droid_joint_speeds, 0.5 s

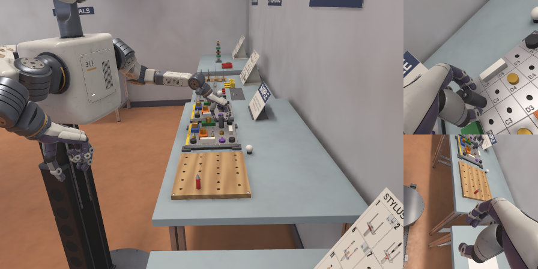R joints 62 113 -65 125 133 -67 -71, 294 -381 255, 0 0 -100, 26 97 0, 39, tips 15 20 124, 24 74 126, 6 74 125, -10 40 66, -22 39 59. L joints -40 57 31 110 52 -49 18, 399 531 56, 3 0 -100, -98 -20 -3, 34, tips 15 -22 124, 23 -71 125, 7 -71 125, -10 -40 66, -21 -39 60. Torso joints 792. Base. Camera 792 -872 589, -31 87 -39, 95 31 -5

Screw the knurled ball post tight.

[0.00, 0.01, 0.00, 0.01, 0.00, 0.00, 0.00, 0.59, 0.000, 0.000, 0.000, 0.000, 0.000, 0.000, 0.000, 0.000, 0.000, 0.000, 0.000, 0.000, 0.000, 0.000, 0.000, 0.70, -0.38, -0.44, 0.17, -1.17, -1.17, 1.41, 0.75, 0.000, -0.010, 0.000, -0.001, 0.009, 0.000, 0.000, 0.007, -0.001, 0.000, 0.000, 0.000, 0.000, 0.000, 0.000, 0.000, 0.000, 0.000, 0.000]
